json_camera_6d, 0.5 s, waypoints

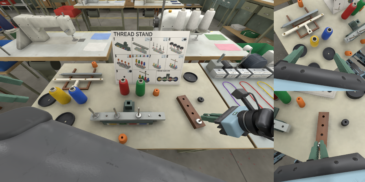R 294 111 388, -25 17 95, 86 -41 30, 7. L -432 -3 336, 35 24 91, 71 56 -42, 101. Base. Head 17 53. Camera 1220, 0 -60 -80
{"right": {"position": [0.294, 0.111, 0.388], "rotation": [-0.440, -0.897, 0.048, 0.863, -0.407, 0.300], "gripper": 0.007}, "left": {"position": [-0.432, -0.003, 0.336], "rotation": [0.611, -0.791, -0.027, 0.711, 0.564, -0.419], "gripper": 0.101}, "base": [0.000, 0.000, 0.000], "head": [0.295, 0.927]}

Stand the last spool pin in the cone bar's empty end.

{"right": {"position": [0.294, 0.101, 0.374], "rotation": [-0.440, -0.897, 0.049, 0.863, -0.407, 0.300], "gripper": 0.000}, "left": {"position": [-0.426, 0.004, 0.338], "rotation": [0.642, -0.766, -0.032, 0.680, 0.589, -0.437], "gripper": 0.110}, "base": [0.000, 0.000, 0.000], "head": [0.295, 0.927]}
